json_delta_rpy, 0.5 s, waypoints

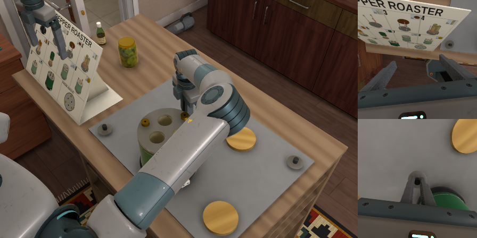R 690 -108 81, 0 0 -100, -50 -87 0, 16. L 543 360 297, 0 0 -100, 0 -100 0, 128. Base. Camera -57 -558 1056, 56 36 -75, 54 -84 -1

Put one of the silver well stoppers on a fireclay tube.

{"right": {"position": {"x": -24.6, "y": 0.0, "z": 140.9}, "rotation": {"roll": -0.4, "pitch": 0.4, "yaw": -0.6}, "grip": 0.09}, "left": {"position": {"x": -0.2, "y": 0.3, "z": 0.1}, "rotation": {"roll": 0.1, "pitch": -0.1, "yaw": 0.0}}, "base": {"forward": -0.1, "left": -0.3, "turn_left": 0.0}}
